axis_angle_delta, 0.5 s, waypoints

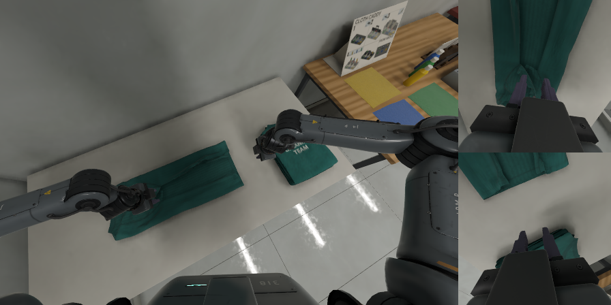R 467 -145 150, 20 8 -98, 96 19 21, 33. L 282 306 158, 15 0 -99, -92 -37 -14, 33. Base. Camera 216 -2 805, 36 -1 -93, -3 -100 0

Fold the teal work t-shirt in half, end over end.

right position: -3.5 2.9 -0.6; rotation: -0.17 0.16 0.97 23.8; gripper: 3.8
left position: 7.4 -3.6 -0.3; rotation: 0.08 0.18 -0.98 19.4; gripper: 3.7
base: 0.0 0.0 0.0
